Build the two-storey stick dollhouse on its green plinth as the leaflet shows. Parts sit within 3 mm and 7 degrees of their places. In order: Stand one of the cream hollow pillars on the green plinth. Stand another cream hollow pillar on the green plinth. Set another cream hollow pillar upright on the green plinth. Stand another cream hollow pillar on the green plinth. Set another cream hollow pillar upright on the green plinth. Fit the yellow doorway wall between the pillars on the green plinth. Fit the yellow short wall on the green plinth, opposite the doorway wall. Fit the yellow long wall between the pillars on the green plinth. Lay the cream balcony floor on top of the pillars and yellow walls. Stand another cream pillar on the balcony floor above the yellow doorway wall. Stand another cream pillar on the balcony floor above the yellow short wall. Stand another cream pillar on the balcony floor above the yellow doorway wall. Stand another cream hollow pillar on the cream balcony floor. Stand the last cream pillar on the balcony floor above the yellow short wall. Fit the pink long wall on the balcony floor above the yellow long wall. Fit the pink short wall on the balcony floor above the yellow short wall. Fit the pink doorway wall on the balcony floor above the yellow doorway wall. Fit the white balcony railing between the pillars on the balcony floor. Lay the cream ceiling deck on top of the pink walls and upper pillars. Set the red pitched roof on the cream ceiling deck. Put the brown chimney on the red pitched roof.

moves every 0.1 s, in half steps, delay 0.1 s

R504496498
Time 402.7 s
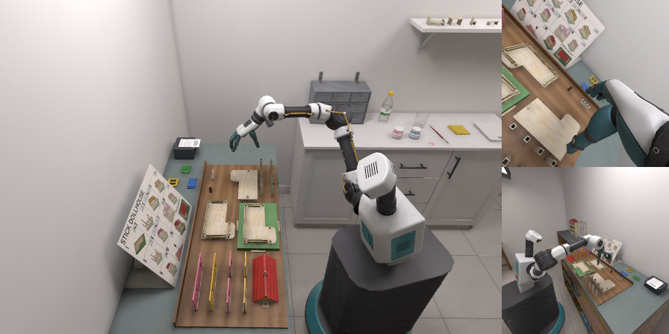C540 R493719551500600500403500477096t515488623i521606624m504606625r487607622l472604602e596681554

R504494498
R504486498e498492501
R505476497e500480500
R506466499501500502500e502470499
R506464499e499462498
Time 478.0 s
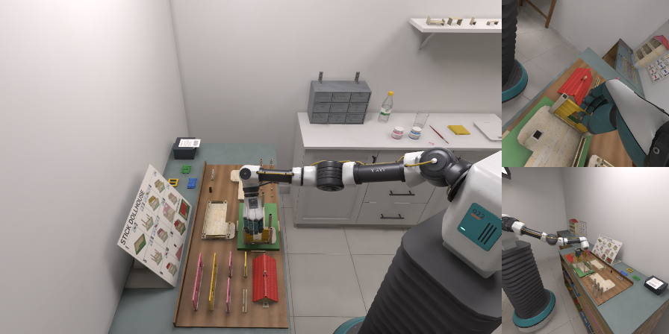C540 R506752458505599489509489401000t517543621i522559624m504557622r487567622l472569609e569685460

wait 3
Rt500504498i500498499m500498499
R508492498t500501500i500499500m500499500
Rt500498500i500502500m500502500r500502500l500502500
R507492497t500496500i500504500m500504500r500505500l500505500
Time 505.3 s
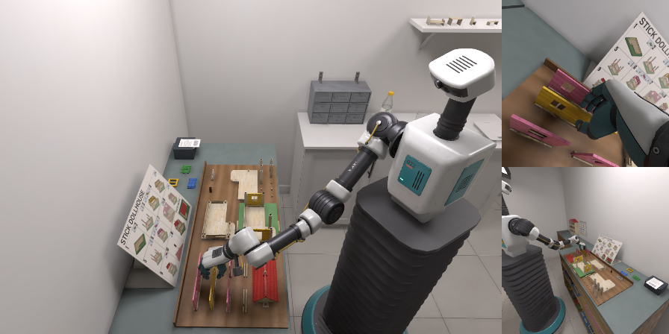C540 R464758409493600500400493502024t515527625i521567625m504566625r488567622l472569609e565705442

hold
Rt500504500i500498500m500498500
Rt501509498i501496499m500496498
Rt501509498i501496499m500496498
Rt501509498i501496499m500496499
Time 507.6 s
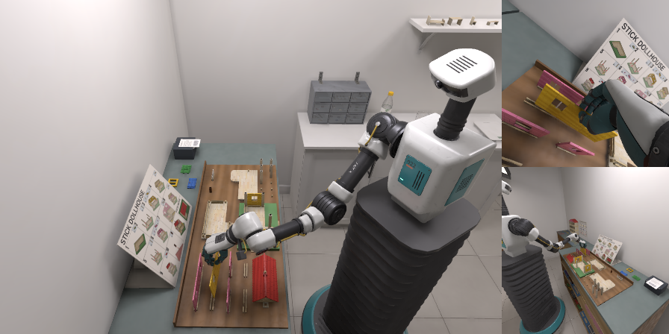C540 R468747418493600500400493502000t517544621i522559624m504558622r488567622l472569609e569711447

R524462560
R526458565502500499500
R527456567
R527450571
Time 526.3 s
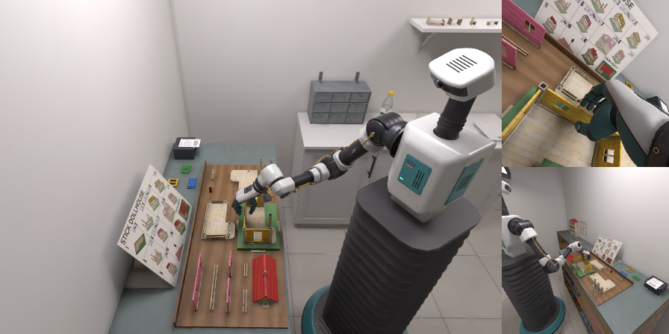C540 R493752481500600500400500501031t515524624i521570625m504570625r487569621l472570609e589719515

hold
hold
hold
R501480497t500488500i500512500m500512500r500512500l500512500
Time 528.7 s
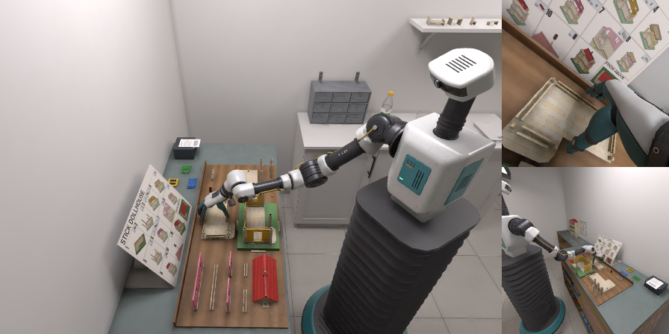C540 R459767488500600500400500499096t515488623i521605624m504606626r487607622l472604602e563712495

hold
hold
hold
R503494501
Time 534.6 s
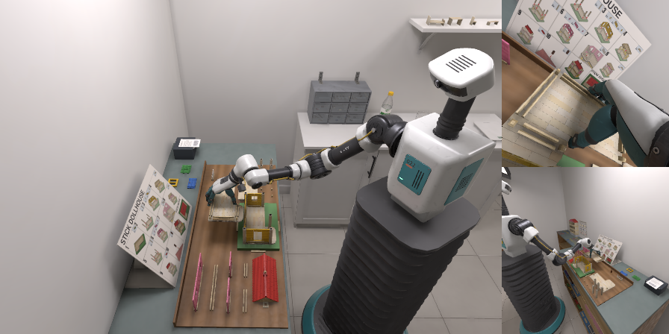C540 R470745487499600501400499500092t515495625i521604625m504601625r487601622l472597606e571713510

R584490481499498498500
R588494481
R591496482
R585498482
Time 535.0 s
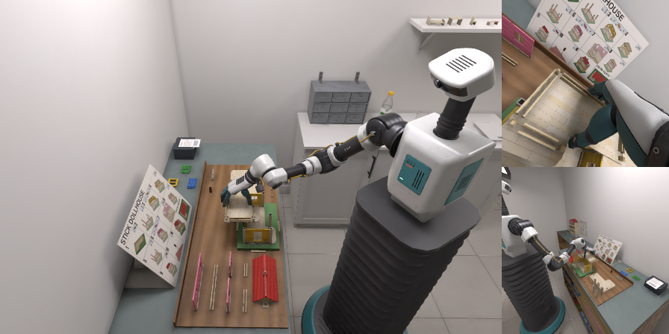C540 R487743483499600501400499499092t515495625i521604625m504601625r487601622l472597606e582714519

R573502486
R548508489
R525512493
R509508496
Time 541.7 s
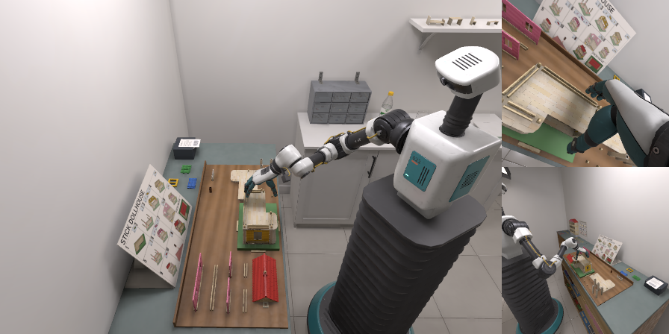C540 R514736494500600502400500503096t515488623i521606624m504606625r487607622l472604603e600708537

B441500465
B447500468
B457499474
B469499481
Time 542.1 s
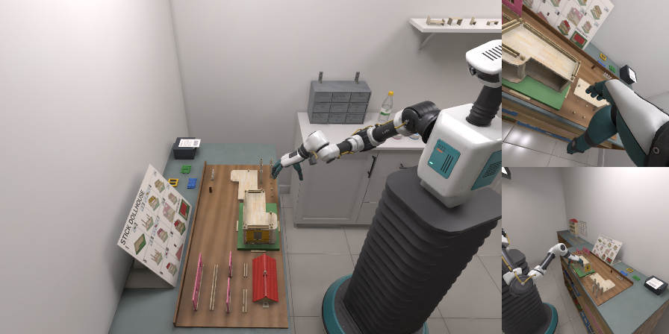C540 R543735519499600501401499513096t515488623i521606624m504606625r487607622l472604603e631709551

B485500491
hold
hold
hold
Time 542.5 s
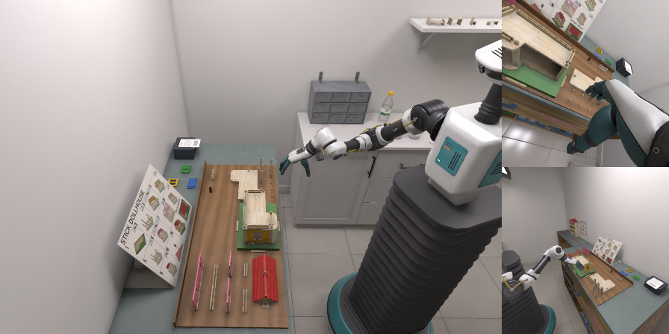C540 R549736523500600501401500515096t515488623i521606624m504606625r487607622l472604603e641711554

hold
hold
hold
R503496496
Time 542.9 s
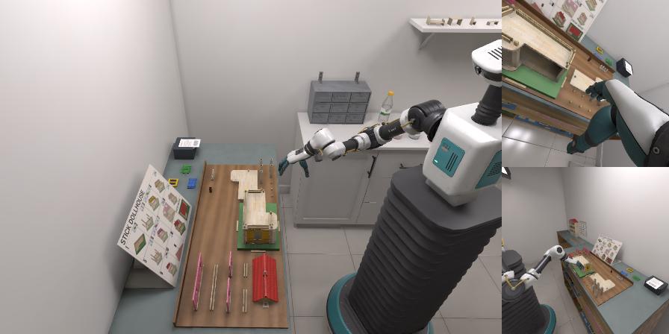C540 R548736523500600502401500515096t515488623i521606624m504606625r487607622l472604603e642709555

hold
hold
hold
hold
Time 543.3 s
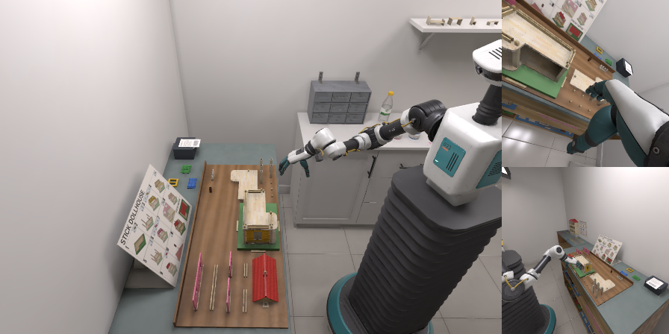C540 R548736523500600501401500515096t515488623i521606624m504606625r487607622l472604603e642709555

hold
hold
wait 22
Ri498500500m500490500r500496500
Ri496500500m500465493r500475499l501488505
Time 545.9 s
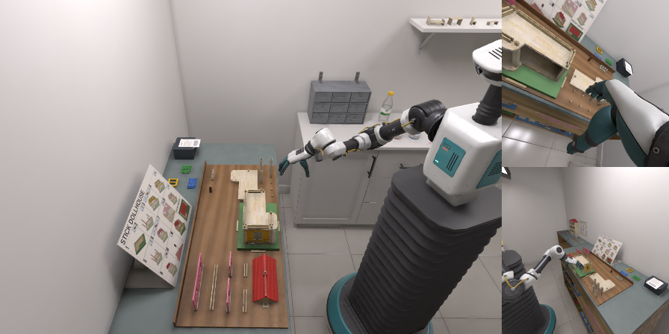C540 R548736523500600501401500515096t515488623i521606624m504604625r487606622l472604603e642709555

Ri495500500m501445471r501442480l504458503
Ri496499500m502453457r503442455l507439480
Rm500476463r504466451l505453456
Rm500495481l503480460
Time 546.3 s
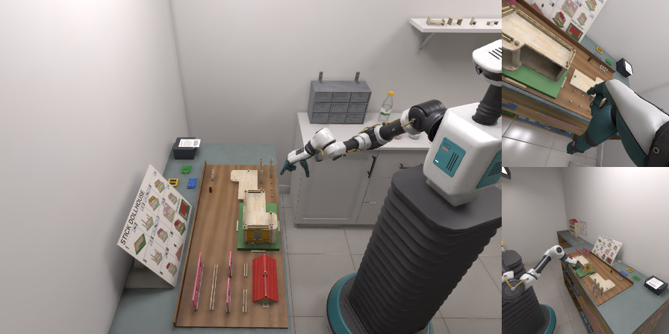C540 R548736523500600501401500515073t515488623i516605624m505546589r490542588l477547594e642709555

Rm501499491l500499477
Rm501499495r500500495l501501492
Rr500501496l501501496
R497498499t500513502i499488502
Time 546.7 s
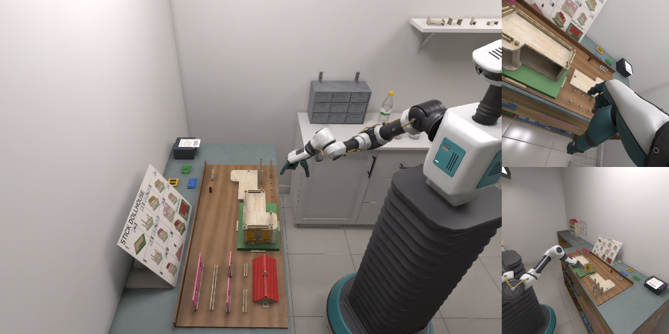C540 R548736523500600501401500515071t515488623i515605624m506544575r490540567l479539560e642709555

R486502509t500518502i499482502r500500499
R474506519t500516501i500485501
R458512533t500512500i500489500
R447516543t500513500i500490500
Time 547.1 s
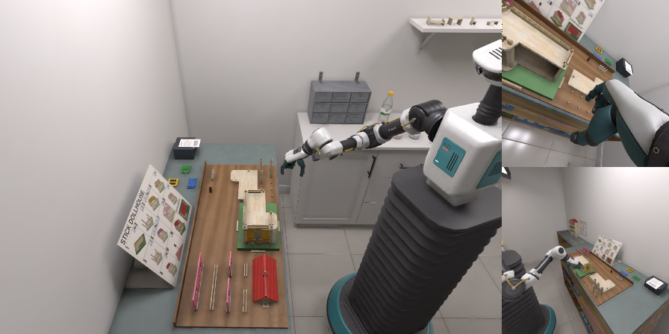C540 R543738527500600501401500515043t515507624i515586626m506543574r490540566l479539559e639708556

R439518549498498501500t500514500i500489500
R434520553498496501500t500511500i500489500
R436518552500496500500t500509500
R439518549500496500500t500502500i500494500
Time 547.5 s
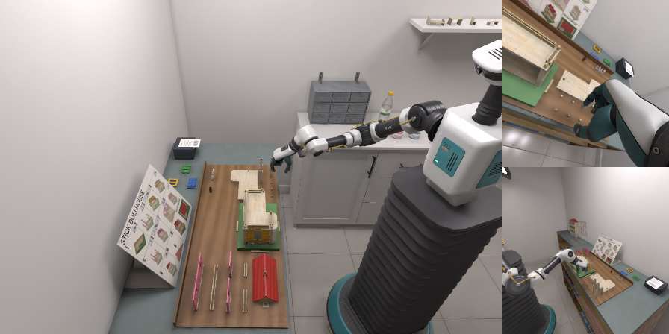C540 R532742537501600500401501513023t515521625i515574626m506543574r490540566l479539559e634706556

R443518544501496502500t500503500i500495500
R447516543t501503499i501494499
R452516540501498502500t501512497i501487497m500500498r500500497l500500498
R457514536t500501500i499500500m500501500r499500500l500500501
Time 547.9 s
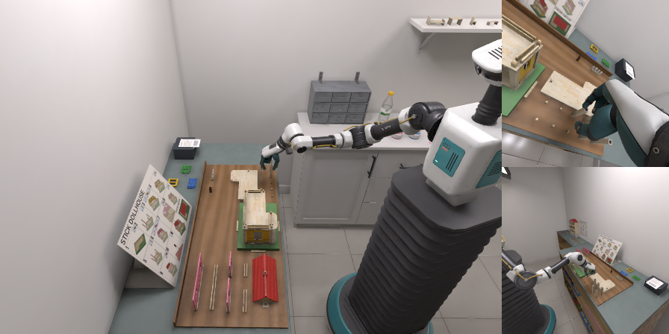C540 R519747548500600500401500511011t515527623i516564625m506543574r490540566l479539559e623706549

R466512527i499504501m500500501r500500501l500500501
R474512519500498500500r500500501
R485512511
R495510504501500502500
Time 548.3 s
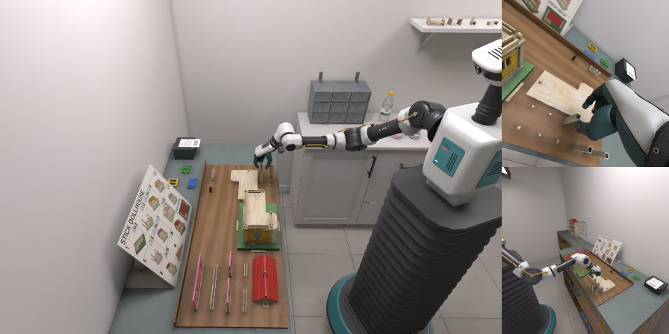C540 R513750553501600500400501510015t515526624i515568625m506543575r490540566l479539560e618705546

R501506502
hold
hold
hold
hold
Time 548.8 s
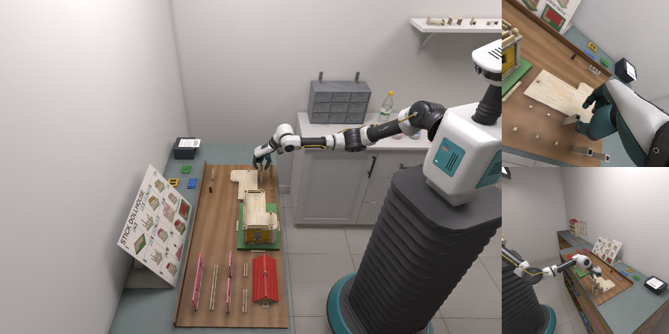C540 R512751554500600500400500510015t515525624i515568626m506543575r490540566l479539560e617705544

hold
R505494497
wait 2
R502496499
hold
R502500499t500505500i500494500
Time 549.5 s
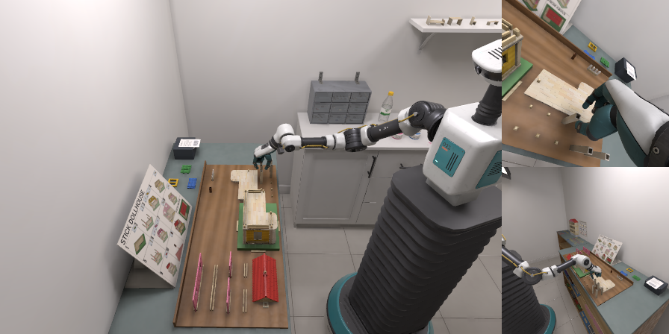C540 R513751554500600500401500510015t515525624i515568626m506543575r490540566l479539560e617705545

R503518501
R503536501t500505500i500494500
R502538499t500504500i501494500
R502526499t500504500i501494500
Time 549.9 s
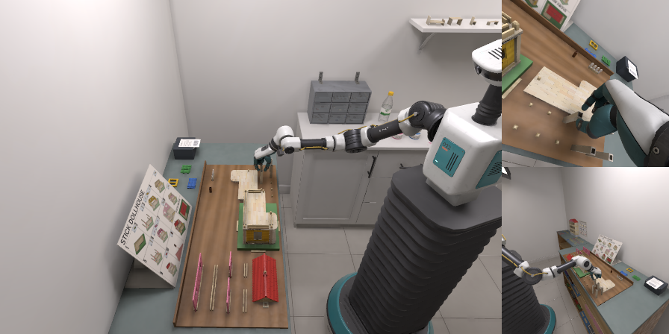C540 R513755554500600500400500510008t515530624i515562626m506543575r490540566l479539560e617706543

R504512498t500504500i501494500
Rt500504500i501494500
Rt500503499i500496498m500500499
Rt501507497i501492496m500500497r500500497l500500498
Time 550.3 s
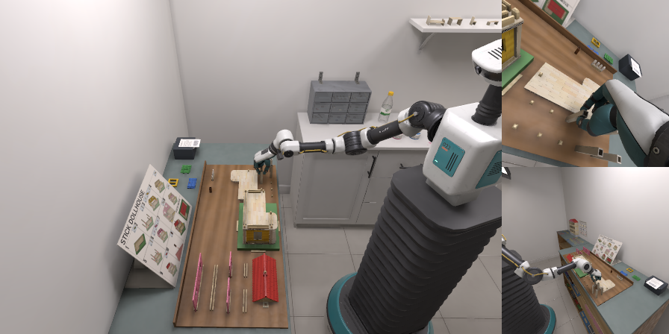C540 R513759554500600500400500510002t515533625i516557627m506543575r490540566l479539560e617707542

Ri501493497
Rt501509498i501492498m500500497r500500497l501500497
R501492497m500500497r500500497
R502478499m500500497r500500497l501501498
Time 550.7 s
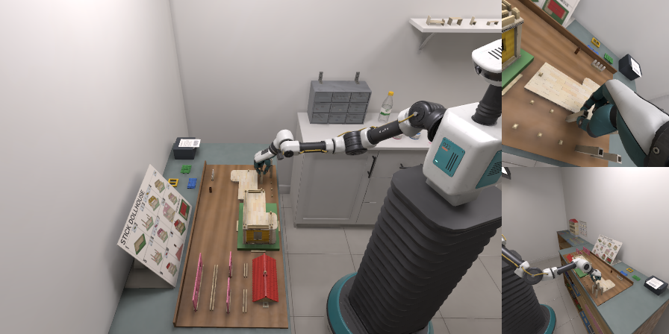C540 R513759554500600500401500510001t515533624i516556626m506543571r490540563l479539557e617707542

R500460496m500500497r500500497l500500498
R498444477
R494434454m500500497r500501498l500500498
R490428432
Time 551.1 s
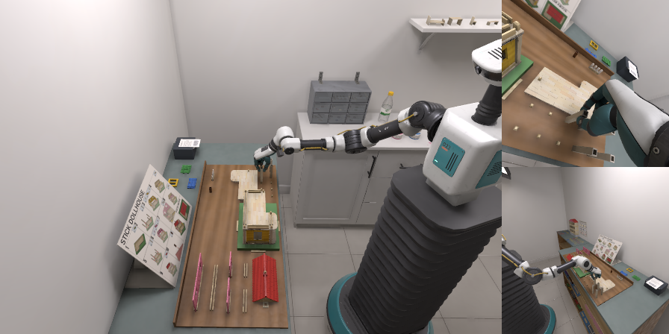C540 R512751551500600500401500510001t515534624i516556626m506544568r490540560l479539554e616706543

R488428417
R484430410m500501498r499501499l500501499
R482430409
R479430408500500500500
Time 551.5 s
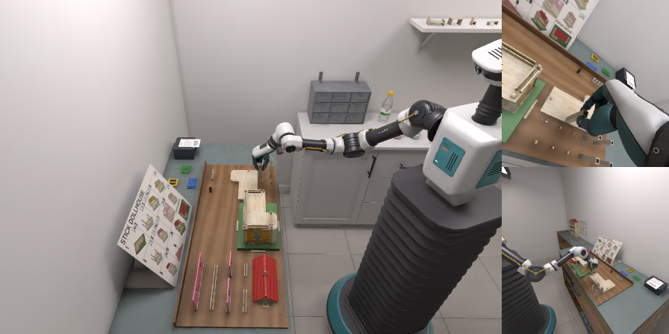C540 R509737534500600500401500510002t515534624i516556626m506544565r490541558l478540553e610708532

R479434408501502502500r500501499
R475440404
R474450402
R472462398
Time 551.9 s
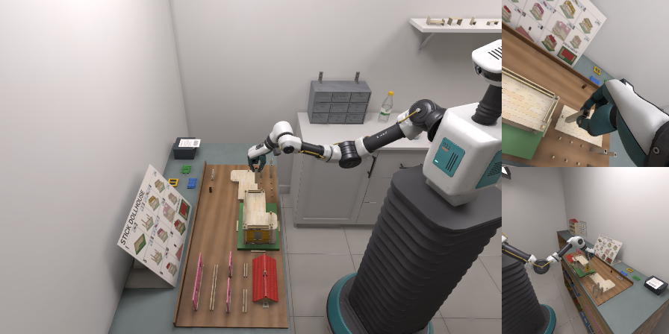C540 R503724515499600500401499511002t515534624i516556626m506545564r490542557l478541553e601706513

R475474395
R477484389
R482492391
R485496388501498502500
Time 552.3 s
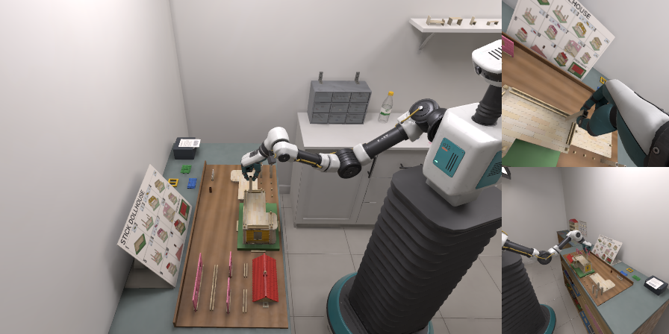C540 R498720496499600500401499511002t515534624i516556626m506545564r490542557l478541553e596702498

R486498390501496502500
R488500389
R490502394500496500500
R493504410
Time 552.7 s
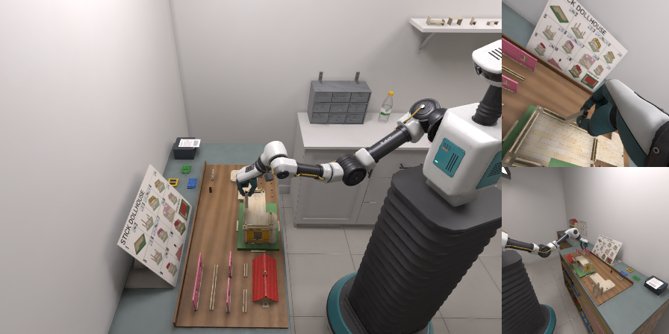C540 R494720473499600501400499509002t515534624i516556626m506545564r490542557l478541553e594696481

R495504434
R499508461499498503500
R502510481
R504508494
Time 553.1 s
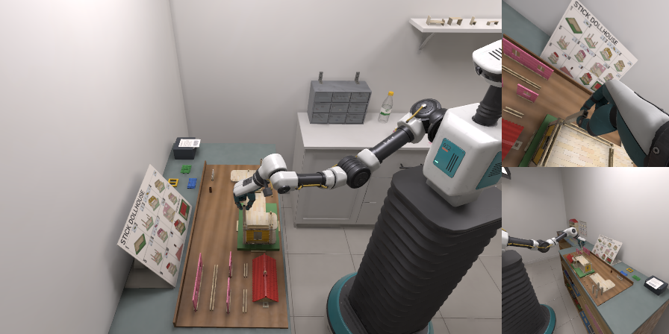C540 R492722458499600501400499507002t515534624i516556626m506545564r490542557l478541553e594690473

hold
hold
hold
R504498498
R504498498498500501500
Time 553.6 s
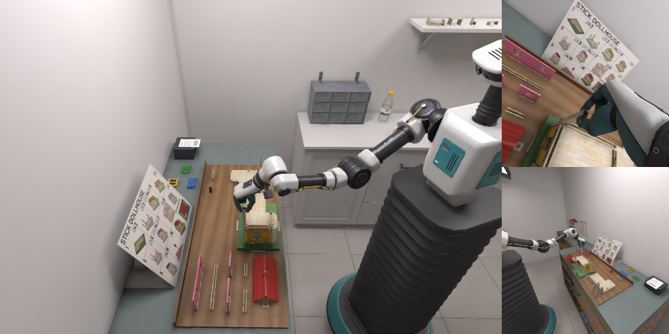C540 R492724457498600501400498507002t515534624i516556626m506545564r490542557l478541553e594691473

R504502498
R504504500
R504508500
R504508498
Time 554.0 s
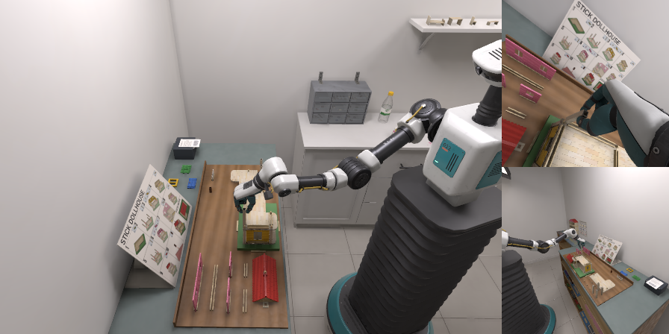C540 R492725457498600500400498507002t515534624i516556626m506545564r490542557l478541553e594692473

R502508499
R502508499
R502508499
R504508498
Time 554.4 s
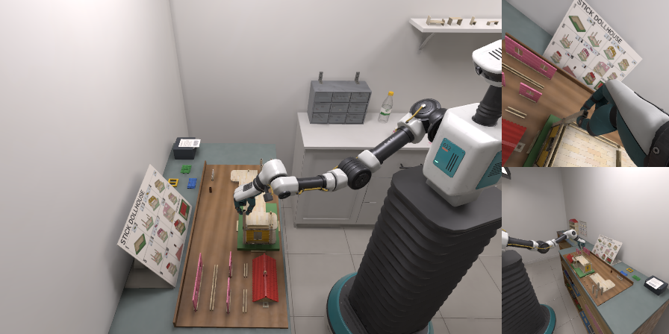C540 R492728457498600500400498507002t515534624i516556626m506545564r490542557l478541553e595692473

R504508498
R504508498
R504506498
hold
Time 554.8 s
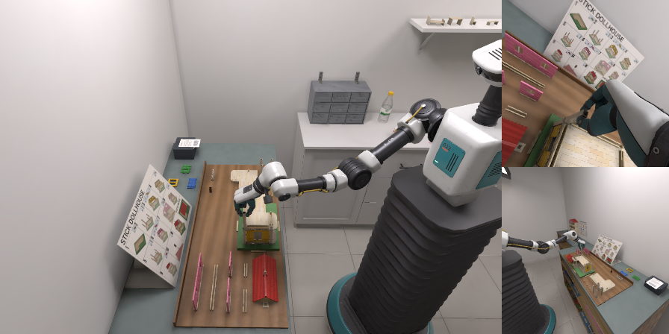C540 R492730457498600500400498507002t515534624i516556626m506545564r490542557l478541553e595693473

hold
hold
Rt501504499i501495499
R504494498t500501500i500499500
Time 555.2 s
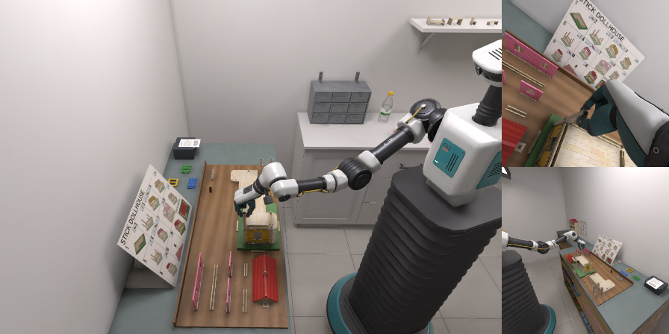C540 R492730457498600500400498507002t515534624i516557626m506545564r490542557l478541553e595693473

Rt500498500i500502500
R502492499t500496500i500504499
Rt500491500i499511499m500500502r500499502l500500501
Rt500491499i499511499m500501504r500499504l501498503
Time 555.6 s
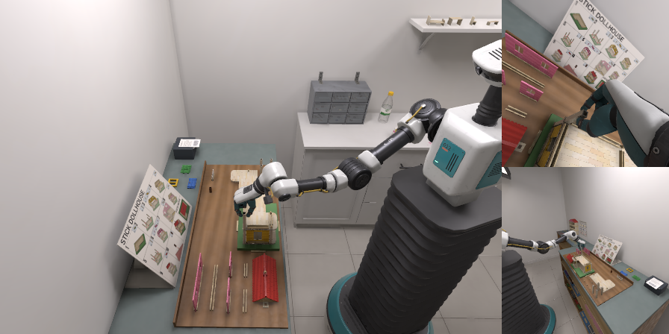C540 R492730457498600500400498507009t515529625i516562626m506545565r490542558l478541553e595693473

Rt500496500i499507500m500499507
Rl501498503
Rm500500502r500500502l500500502
R504494498i500499500m500500502r500500502l500500502
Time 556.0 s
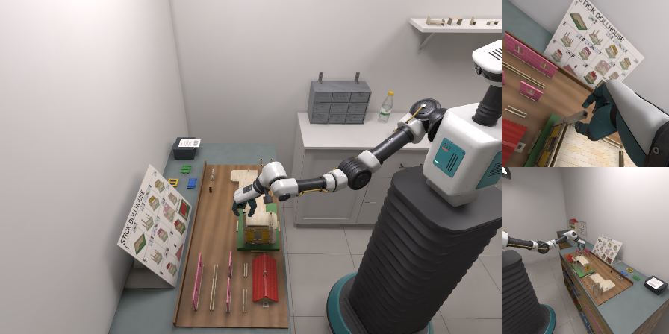C540 R492730457498600500400498507017t515525625i515569626m507544571r490541561l479538556e595693473

R504482498r500500502l500500502
R504466500m500500502r500500502
R507458514m500500502r500500502l500500502
R513462532r500500502
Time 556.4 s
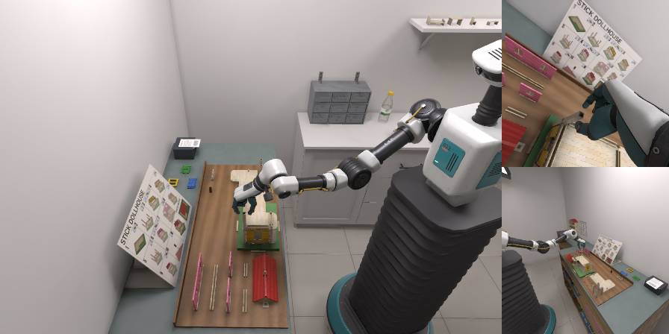C540 R492726458498600500400498507016t515525625i515569626m507544573r490541564l478539558e595692473

R519480560
R524498584
R527510600499502498500
R529512604
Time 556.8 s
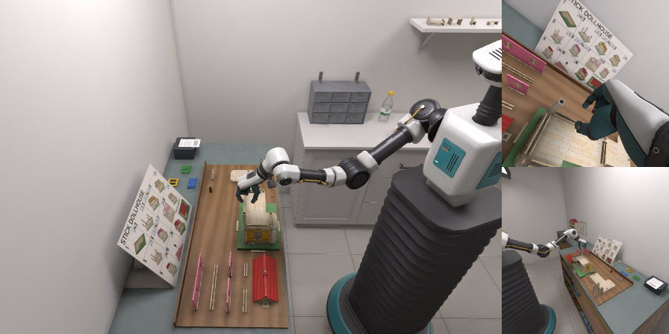C540 R496723472498600500400498507016t515525625i515569626m507544574r490541566l478539560e596698480

R529514604
R531516605
R531516603
R531518605502500499500
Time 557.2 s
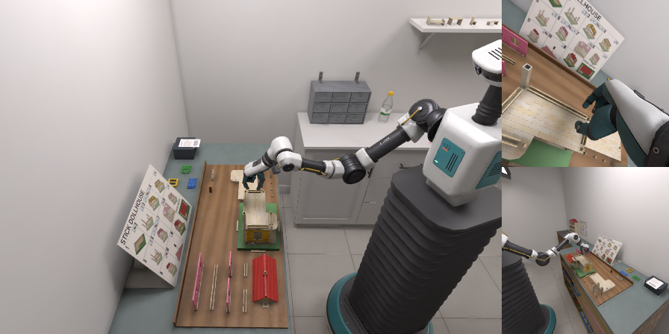C540 R502727494498600499400499508016t515525625i515569626m507544574r490541566l478539560e601707497

R532522602
R534526601502498499500
R538530599
R540530599
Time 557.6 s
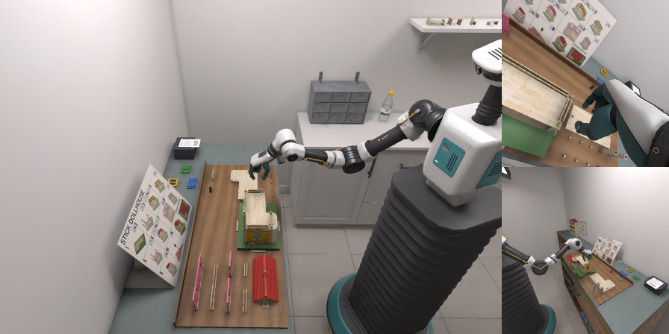C540 R508733516499600500400499507016t515525625i515569626m507544574r490541566l478539560e607711517

R540530600
R538526599499502498500
R536526600
R535526598500502500500
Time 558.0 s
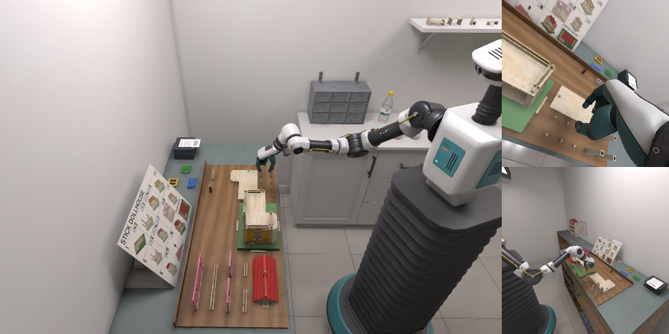C540 R517740539500600500400500508016t515525625i515569626m507544574r490541566l478539560e621707545

R536526600
R535524598500502500500
R529522586
R525518568500502500500
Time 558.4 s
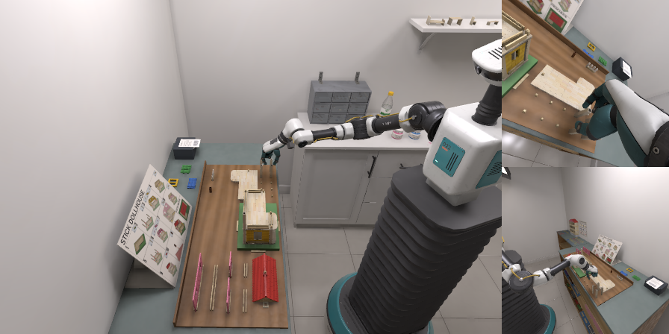C540 R524746558500600500400500509016t515525625i515569626m507544574r490541566l478539560e628699559

R516518543
R509516520
R504510505
R502502499
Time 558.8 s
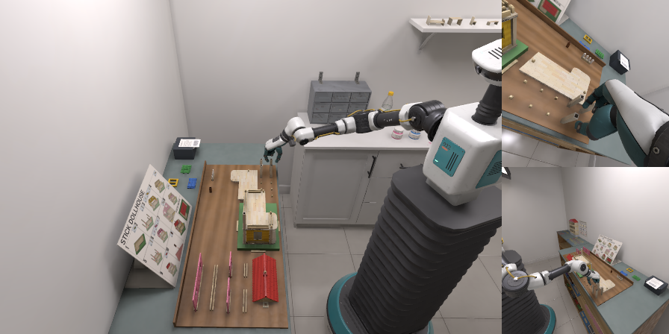C540 R527750566500600500400500509016t515525625i515569626m507544574r490541566l478539560e632694565

hold
hold
R499520498t500506500i500495500
R496542497i500494500
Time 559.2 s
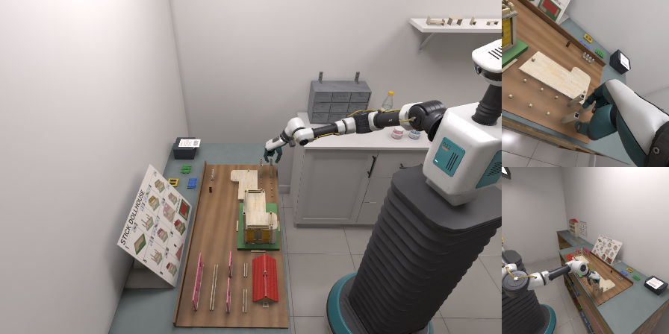C540 R526750566500600500400500509016t515525625i515568626m507544574r490541566l478539560e632694565

R498546496t500506500i500494500
R498530496t500505500i501494500
R501514497t500505500i501494500
Rt500505500i501494500
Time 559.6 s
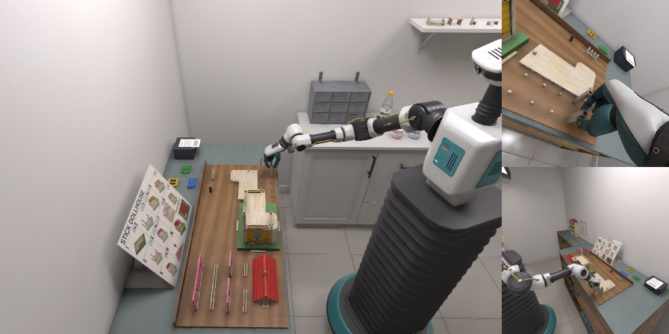C540 R526759566500600500400500509004t515533625i516560626m507544574r490541566l478539560e630700559

Rt500506500i501494500
Rt500504498i500495498
Rt501508497i501492497m500500497r500500497l501501498
hold
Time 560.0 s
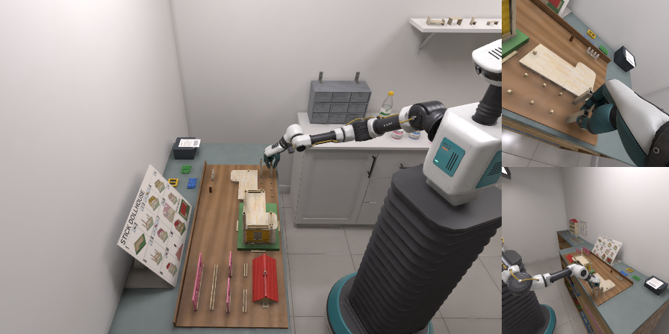C540 R526759566500600500400500509001t515535625i516558626m507544573r490541565l478539559e630701559

R502494499t501510497i501491497m500500497r500500497l501501497
R504480498m500500497r500500497
R499462494t501509498m500500497l500500498
R492446477m500500497r500500497l500500498
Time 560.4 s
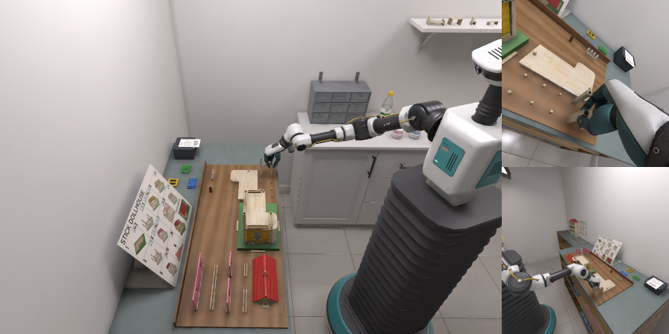C540 R526756566500600500400500509001t515535625i516557626m507544569r490541561l479540556e631699561

R481440456500502500500
R469434435501502502500m500500497r500501497l500501498
R461432421
R457430418501500502500
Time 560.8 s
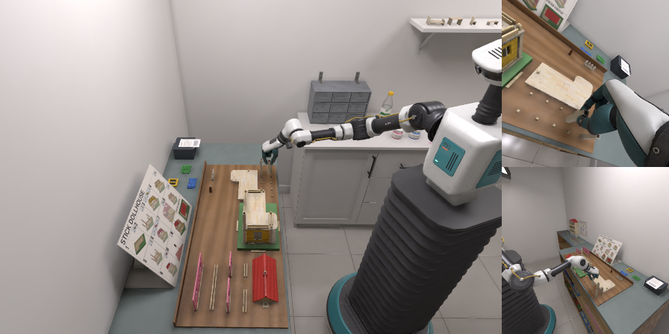C540 R521745556499600500401499510001t515535625i516557626m507544566r490541558l478540554e627699559

R455426417m500501498r500501499l500501499
R454428420501500502500
R452434421501498502500
R450448417501498502500
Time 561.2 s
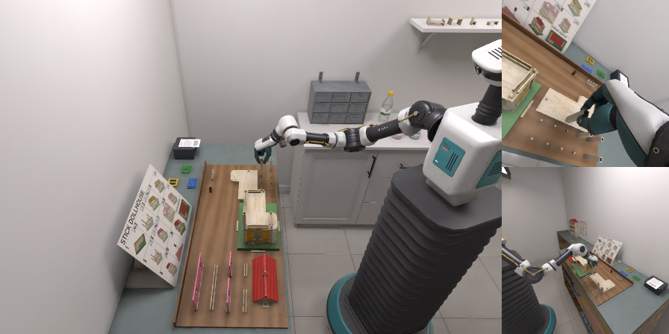C540 R511731540498600501401498510001t515535625i516557626m507545564r490542557l478542553e615705544

R450458407501498502500
R450470402501498502500
R452476403
R461486417501498502500
